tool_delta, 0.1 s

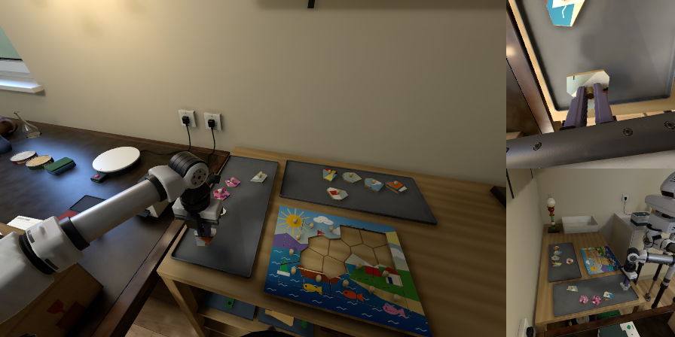R -137 490 331, -1 100 1, 99 1 -16, 11. Base. Camera 560, 0 62 78, 100 0 0

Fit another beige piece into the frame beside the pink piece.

R508550493499499530489 B500500500
